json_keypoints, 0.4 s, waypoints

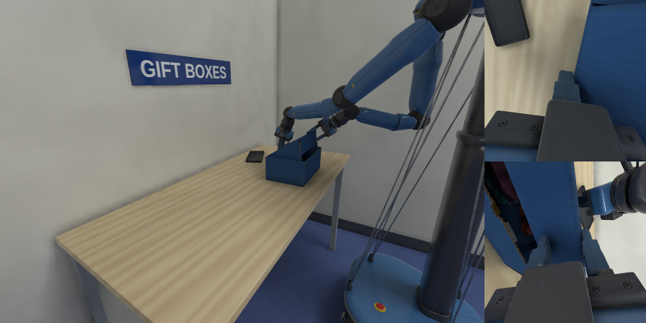R 509 -63 210, 81 2 -59, 59 1 81, 45. L 691 -58 129, 34 -20 -92, -94 -2 -34, 0. Base. Camera 156 1139 471, 53 -79 -31, -83 -55 -4
{"right": {"points": [412.3, -65.1, 280.4, 489.8, -63.2, 183.1, 528.4, -62.4, 236.0]}, "left": {"points": [650.8, -33.0, 239.0, 682.0, -57.7, 125.3, 700.8, -57.3, 132.2]}, "base": [0.0, 0.0, 0.000]}

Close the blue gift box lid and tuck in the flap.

{"right": {"points": [401.9, -65.3, 256.2, 487.4, -63.1, 166.1, 521.2, -62.6, 221.5]}, "left": {"points": [649.7, -33.0, 238.4, 681.1, -57.4, 124.7, 699.8, -56.9, 131.6]}, "base": [0.0, 0.4, -0.001]}
